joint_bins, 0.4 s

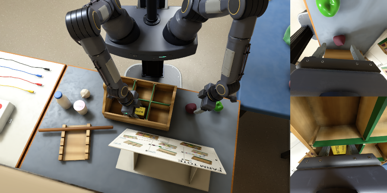R joints -13 58 -9 108 32 12 76, 437 -51 831, 7 34 -94, -98 18 -1, 55. L joints 4 41 -18 109 17 37 46, 406 235 883, -8 -33 -94, 97 -23 -1, 81. Torso joints 590. Base. Camera 860 35 1892, -43 -5 -90, -5 100 -3

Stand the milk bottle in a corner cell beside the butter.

116 113 118 133 127 141 134 128 128 128 128 128 128 128 128 188 128 128 128 128
